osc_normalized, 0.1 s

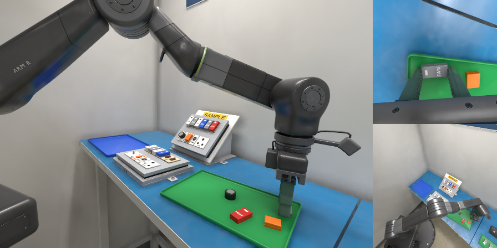R 365 -633 19, 0 0 -100, -100 4 0, 41. Camera -59 -587 248, 90 40 -17, 41 -91 4

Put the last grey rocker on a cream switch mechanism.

[0.000, 0.004, 0.083, 0.000, 0.000, 0.000, 0.43]
